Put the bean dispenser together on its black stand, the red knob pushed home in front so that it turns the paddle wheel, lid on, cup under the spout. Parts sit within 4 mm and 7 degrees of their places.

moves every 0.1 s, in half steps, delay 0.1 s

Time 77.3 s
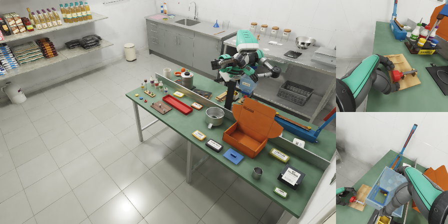C539 R671723630523595523574498433096t516480619i521611620m504611622r487610620l472611598e612724699 L696806676455571446423500564049t515485624i523421626m506421625r490460566l479461559e781765725

R469492466497514506500 Lt500488500i500512500m500512500
R485496484499508504500 Lt500495500i500502500m500502500
R496496496 Lt501482495i499508498m500507497r500500498l500500499
Lt503467488i498516495m499513494r500500497l500500497
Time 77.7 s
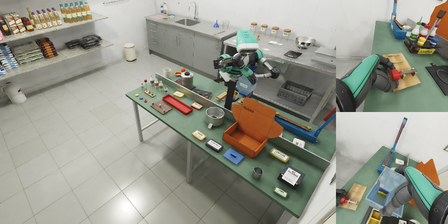C539 R666722623521596520568500427096t516480619i521611620m504611622r487610620l472610598e617721698 L695807676454571446423500564034t515477624i523428626m506429625r490460566l479461559e781767725

Rt497526505 Lt505460482i498522493m499519492
Lt504466486m499517494r500500497l501499497
Lt503472490i498520495m500515495r500500497
Lt503474491i498519495m500513496l501499498
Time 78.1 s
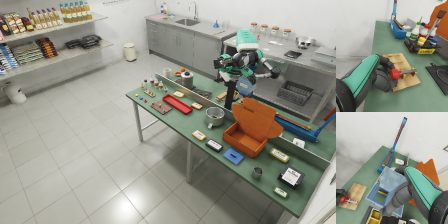C539 R666722623521596520568500427096t517480619i521611620m504611622r487610620l472610598e618721698 L695807676454571446423500564029t515473624i524429625m505430624r490460562l479460556e781767725

Rt497527506i500477506m500490502 Lt503474492i498517496r500500497l500500498
Lt503476493i498516496m500511497l500500498
Lt502479494i498514497m500510497r500499497l500500498
Lt502480494i499513497m500508497l500499498
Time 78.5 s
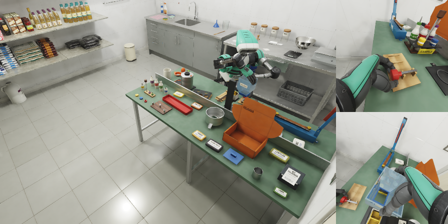C539 R666722623521596520568500427096t516480619i521611620m504610622r487610620l472610598e618721698 L695807676454571446423500564030t515475624i523430625m506431625r490460559l479460553e781767725

Rt497526505i501478505m501491501 Lt502481494i499512497m500507497r500499498
Lt502482495r499499498
Rt497524505i501479505 Lt502481495l500499499
Lt503478494i499513497m500508497r499499499
R500496503t497526506i500478506 Lt503477493m500509497r500498499
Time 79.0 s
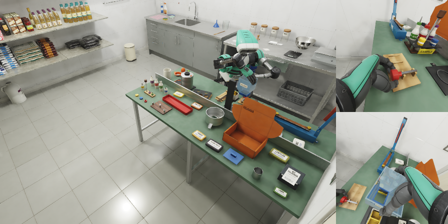C539 R666722623521596520568500427096t517480619i521611620m504611622r487610620l472610598e618721698 L695807676454571446423500564030t515475624i524430625m506431625r490458556l478459551e781767725

Li498513496
Lr500499500
hold
hold
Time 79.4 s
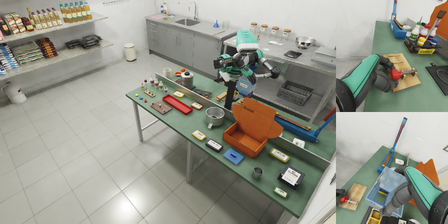C539 R666722623521596520568500427096t517480619i521612620m504610622r487610620l472610598e618721698 L695807676454571446423500564030t515475624i523430625m506431625r490457556l478458551e781767725

R497498511499500504500t497524505i500479505 Lt503475492i499515496
R491500522497498511500 Lm500510497
R484498538497496517500
R482498548495494521500
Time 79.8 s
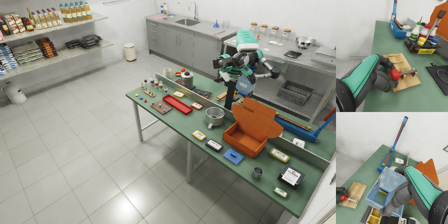C539 R665723625517597519568502427096t517480619i521612620m504611622r487610620l472610598e616721699 L695807676454571446423500564030t515475624i524430625m506431625r490457556l478458551e781767725

R482498551494494523500t497525505i500478505
R482500548495496521500 Lt503476493m499509497
R485498537497496517500t497526506m500490502r500492502
R490498524498496513500t497527506i500477506 Lt503477493i498514497m500509497
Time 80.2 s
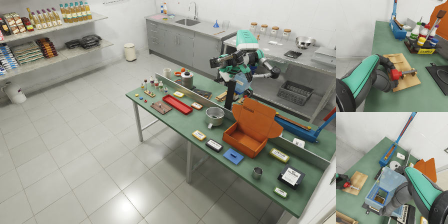C539 R660723635502599516570510429096t517480619i521611620m504611622r487610620l472610598e608721703 L695807676454571446423500564030t515475624i524430625m506431625r490457556l478458551e781767725

R497498511t496528506i500476506
Lt503478493m500508497
Rt496528506i501477506r500494502 Lt503479494i498513496
Rt496527505i501478505
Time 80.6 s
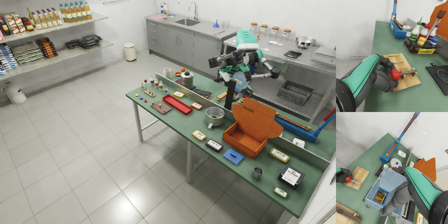C539 R659723638496599515570514430096t517480619i521611620m504610622r487610620l472610598e607721704 L695807676454571446423500564030t515475624i524430625m506431625r490457556l478458551e781767725

Rt496526505m500491501
hold
R499500501t496524505i500478505r500492502 L500496500t503477493
R499508501e493500507 L500484500e499510501
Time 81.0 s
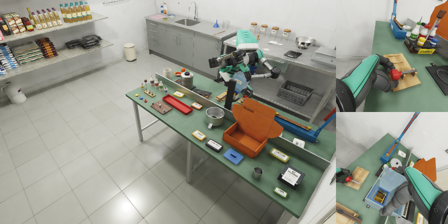C539 R659723638496599515570514430096t517480619i521611620m504611622r487610620l472610598e607721704 L695807676454571446423500564030t515475624i524430625m506431625r490457556l478458551e781767725

R501516501t496526506i500477506 L499468501e500516503
R501520501 L497458500i498514496m500509497e499506501
R500520500 L494450497500502500500e497488497
R493512501 L480442488500506503500t503475492i498515496e489478491
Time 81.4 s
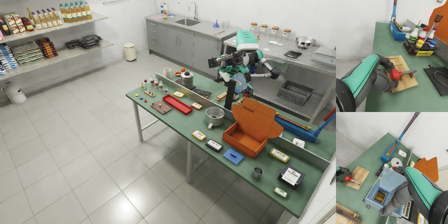C539 R659726638496599515570514430096t517479619i521611620m504610622r487610620l472610598e605722705 L695802676455571446423500564030t515475624i523430625m506431625r490457556l478458551e781769726

R489504500t496525505i501478505m501491502r500494502 L466436483501510504500t503471490i498517495m500511496e482474487
R489498500 L457430475500512503500t504468488i498519494m500513495e472470483
R487498501 L452424471500512500500t504467487i498520494e466466483
R482498501500500494500r500492502 L454426472500510500500e463456482
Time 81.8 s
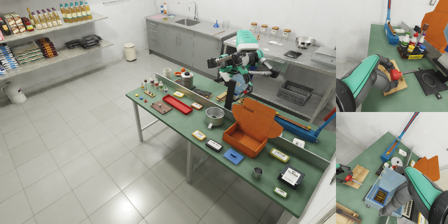C539 R657728638496599515570514430096t517480619i521611620m505611622r487610620l472610598e604723706 L688789672450570449428498569029t515475624i523430625m506431625r490457556l478458551e777763723

R477500502499500487500 L457432475499508499500e465450484
R475504502500500483500t495526506m500490502 L468450481e469464488
R476502501502500484500 L479466487499502499500t503469489i498519495
R479502501500500486500 L492482494t503471490i498518495m499512496
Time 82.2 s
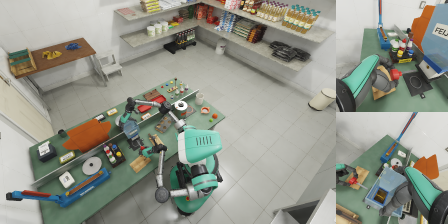C550 R420762432515599495424508435096t517480619i521611620m505611622r487610620l472610598e493759478 L446808403457571556579499562029t516474624i523430625m506431625r490457556l478458551e491787308

R504502517487500502500
R504504517489500501500t496525505r500493502l501499501 Lt503473491i499517495m500510496
R504504517489500501500 Lt503475492m500510497
R500502506492500501500 Li499516496
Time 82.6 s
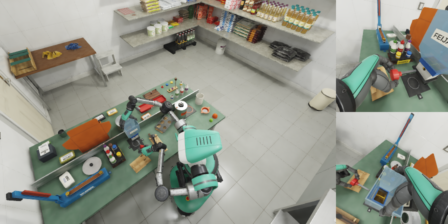C550 R420763435514598485424501435096t516479619i521611620m505610622r487610620l472610598e496762482 L445806404457571556579500561029t515475624i523429625m506431625r490457556l478458551e491786310

R501500493l500499500 Lt503476492m500509497
Ri500478505l500498502
Rt497526506l500499500
Lt503475492m500510497
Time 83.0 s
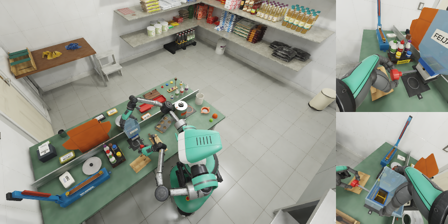C550 R420764435514597482424499435096t516480619i521611620m504610622r487610619l473610598e497763483 L445806404457571556579500561030t515475624i524430625m506431625r490457556l478458551e491786309

hold
Rl500498502
hold
hold
R501502498t497526505l499500500 L492500512500500503500
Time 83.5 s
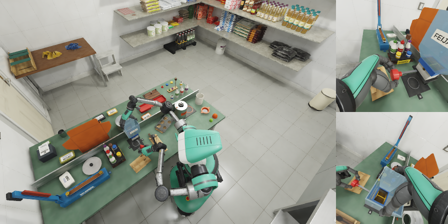C550 R420764435514597482424499435096t516479619i521611620m504610622r487610620l472610598e496763483 L445806404457571556579500562030t515475624i524430625m507431625r490457556l478458551e491787309

R501506498 L485502524503500505500
R500508500 L481504528506500505500
R498510499t498526506 L482504527505498504500e499488520
R498514499t498527506i500476506r500492503l500499501 L486502519503498503500e498476517
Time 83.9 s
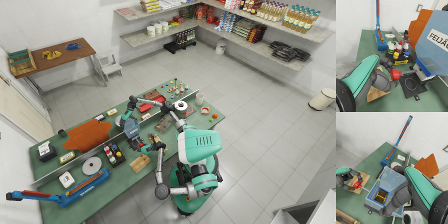C550 R420764435514597482424498435096t516480619i521611620m504611622r487610619l472611597e497764483 L442807408455568557579501562030t515475624i524430625m507431625r490457556l478458551e490787313

R500516500t498528506 L491500513e499478510
R498518499 L492500509e499490507
R498522499r500491503l500497502 L491500508e499496507
Rt500537506i499481505m500493500r500494502 L492502509
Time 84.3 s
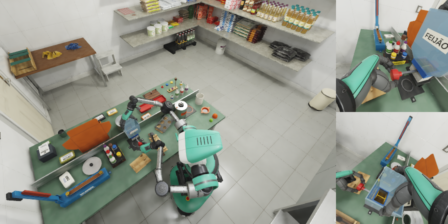C550 R420764435513597482424498435096t517480619i521611620m504610622r487610620l472611598e497764483 L440807411453567558578501562030t515475624i524430625m507431625r490457556l478458551e490783316

L492502509
L492500509
Rt500537506i500479505l500498501 L493498508
Rt499539506
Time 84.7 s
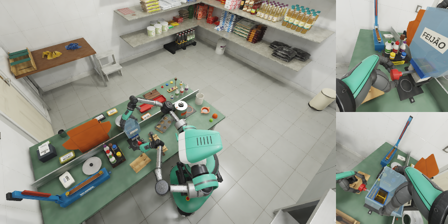C550 R421764435513597482425498434096t519482620i521613619m504612621r487611619l472611598e497764483 L439807413453567558578501562030t515475624i524430625m507431625r490457556l478458551e490783318

hold
R496522499498502499500l500497502 L496500502
hold
Lt504471490i497519494m499512495
L495500503500500503500t506462484i497524492m499517493
L495500506499500504500t506460482i497525491m499518492
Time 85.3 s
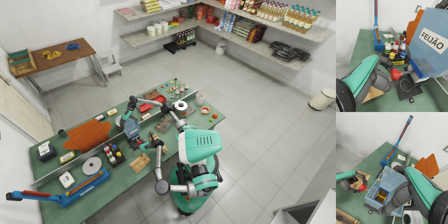C550 R421764435514597482425499434096t519481620i521613619m504612621r487611619l472611597e496764483 L438807413453567558578501562029t515475624i524430625m507431625r490457556l478458551e490783318

L493500508497500503500t507458481i497527491m499520492
L492502512
L490502515m499519493
R494522500 L490502518t508457480
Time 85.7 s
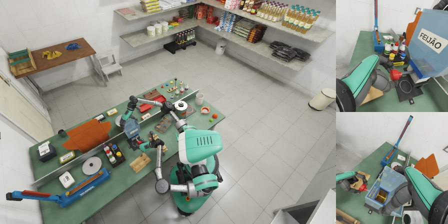C550 R421764435514598482424499435096t519481620i521613619m504612621r487611619l472611597e497764483 L438807414452567556578503563029t514475624i524431625m506432624r490457556l478458551e490783319

L487502521
L485502524t507457480i497523492m500520491
L487504521
hold
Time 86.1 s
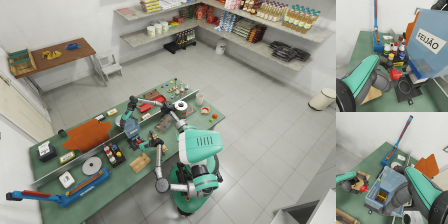C550 R421764435513598483424499435096t518481619i521612619m504612621r487611619l472611597e497764483 L437806415451567556578503563028t513475624i524431625m506432625r490457556l478458551e490783321

hold
hold
L493504515
L491506519
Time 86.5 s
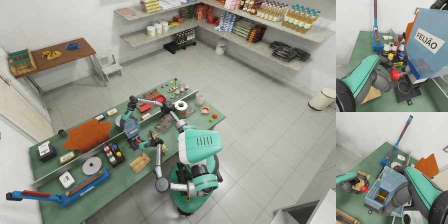C550 R421764435513598483424499435096t519481619i521612619m504612621r487611619l472611597e497764483 L436806416451567556577503563028t513475624i524431625m506432624r490457556l478458551e490783322

L489506522
L489506522
L489504522
L489504522
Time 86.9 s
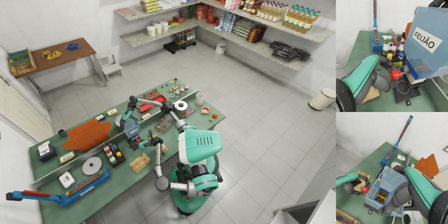C550 R421764435513598483424499435096t518481619i521612619m504611621r487611619l472611597e497764483 L435807417451567556577503563028t513475624i524431625m506432624r490457556l478458551e490783324

L488504524
L488504524
L489504522e501492514
L489504522500504500500
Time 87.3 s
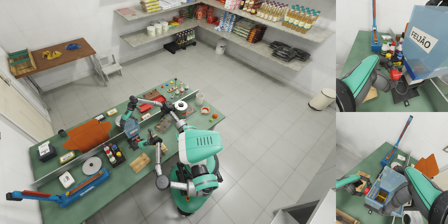C550 R421764435513598483424499435096t518481619i521612619m504611621r487611619l472611597e497764483 L434807419451567556577503563028t513475624i524431625m506432624r490457556l478458551e490784326

L488504524
L488504524
L489504522
L489504522
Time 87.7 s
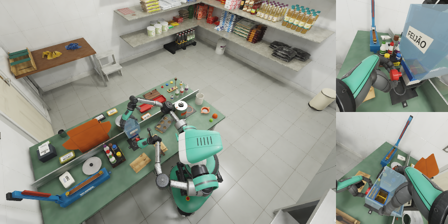C550 R421764435513598483424499435096t518481619i521612619m504612621r487611619l472611597e497764483 L432807421451567556577503563028t513475624i524431625m506432624r490457556l478458551e490783328

L489502522
L489502522
L489502522
L489502522
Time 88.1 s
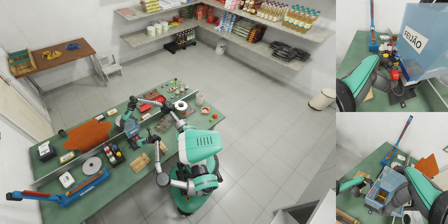C550 R421764435513598483424499435096t519481619i521612619m504611621r487611619l472611597e497764483 L431807423451567556577504563028t513475624i524431625m506432624r490457556l478458551e491783330

L488500524
L488502524
L490506523
L492504525
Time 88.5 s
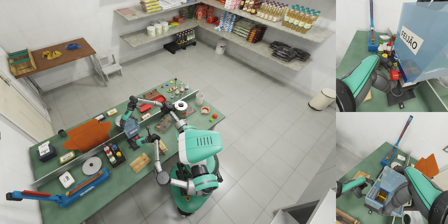C550 R421764435513598483424499435096t518481619i521612619m504611621r487611619l472611597e497764483 L429806425451567556577503564028t511475624i524431625m506432624r490457556l478458551e491783332

L491500526
L489498525
L489500522
L491502519
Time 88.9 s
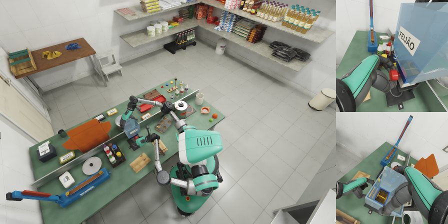C550 R421764435513598483424499435096t519481619i521612619m504611621r487611619l472611597e497764483 L429806425451567556577504564028t510474624i524431625m506431624r490457556l478458551e491783333

L492506522
L492508522
hold
hold
R493520502 L495504515
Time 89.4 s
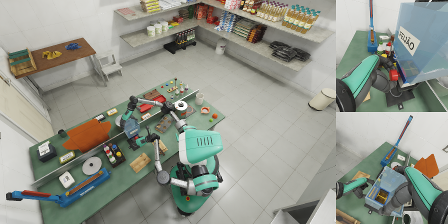C550 R421764435513598483424499435096t519481619i521612619m504611621r487611619l472611597e497764483 L429806425451567556577504564028t510474624i524431625m506431624r490457556l478458551e491783334

R493516502 L498502506
R495512503 L499500502503502497500
R497508500 L500498500504502495500
R498502499 L501498498504502493500e499490492
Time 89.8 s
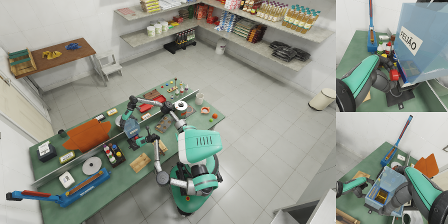C550 R421764435514597482424499435096t519481619i521612619m504611621r487611619l472611597e496764483 L429806425451567557577503563028t511475624i525431625m506432624r490457556l478458551e491783332

R500500497 L501500498505502491500
R500500497 Le500490494
hold
hold
